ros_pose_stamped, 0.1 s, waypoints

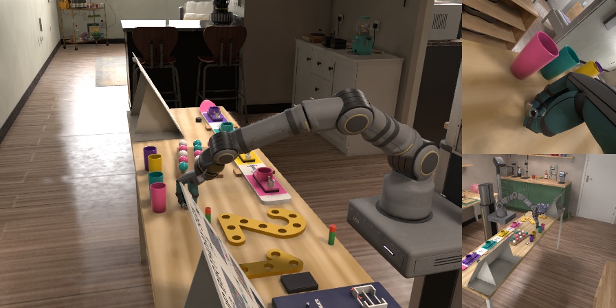R 639 -136 13, 1 -1 -100, 58 -82 2, 12, tips 12 26 105, 18 51 106, 3 49 106. Base. Camera 844 947 589, -27 -89 -36, -96 28 2
pose: {position: {x: 0.6387, y: -0.1360, z: 0.0128}, orientation: {x: 0.953, y: 0.302, z: 0.005, w: 0.009}}
gripper: {position: 0.0118}
thumb: {thumb_x: 0.0124, thumb_y: 0.0260, thumb_z: 0.1045}
index: {index_x: 0.0175, index_y: 0.0513, index_z: 0.1057}
middle: {middle_x: 0.0032, middle_y: 0.0494, middle_z: 0.1057}
base: {forward: 0.0000, left: 0.0000, turn_left: 0.000}

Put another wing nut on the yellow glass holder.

pose: {position: {x: 0.6387, y: -0.1359, z: 0.0126}, orientation: {x: 0.953, y: 0.301, z: 0.004, w: 0.008}}
gripper: {position: 0.0000}
thumb: {thumb_x: 0.0123, thumb_y: 0.0272, thumb_z: 0.1042}
index: {index_x: 0.0175, index_y: 0.0503, index_z: 0.1050}
middle: {middle_x: 0.0032, middle_y: 0.0490, middle_z: 0.1051}
base: {forward: 0.0000, left: 0.0004, turn_left: 0.000}
